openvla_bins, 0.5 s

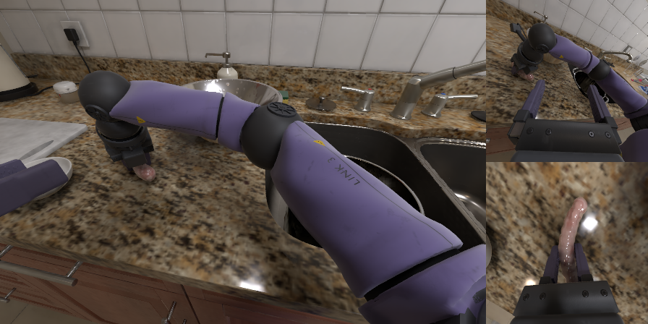R -218 0 414, -23 48 84, 85 -32 41, 24. L -168 11 152, 44 -48 76, 87 1 -50, 68. Head -34 38. Camera 1182, 0 -79 -62

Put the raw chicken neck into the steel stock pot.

128 120 122 128 128 128 68 128 120 122 128 128 128 255 128 128
